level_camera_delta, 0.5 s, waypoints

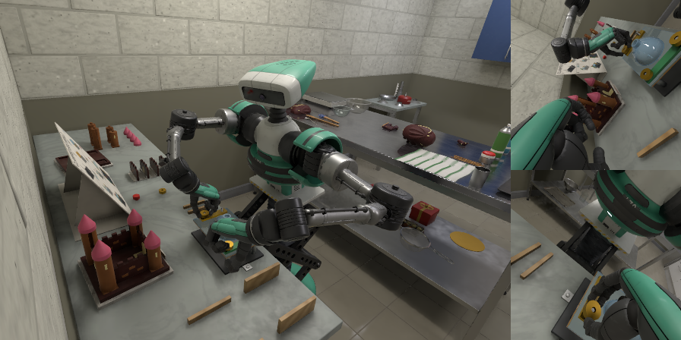R -129 567 800, -1 100 1, 75 0 66, 22, tips 15 29 124, 24 66 125, 6 66 125, -10 40 63, -21 39 57. L -46 470 489, -40 91 -13, 62 16 -77, 16, tips 17 -26 107, 17 -69 108, 6 -44 74, -10 -40 66, -21 -39 60. Base. Camera 658, 3 45 89, 100 -7 0

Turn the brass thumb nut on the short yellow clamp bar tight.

R499502501499625501485t501512497i498491498m500492497r500501495l500501496 L500500500500500500499t500501500i500500500m500500500r500500500l500500499 B500500500
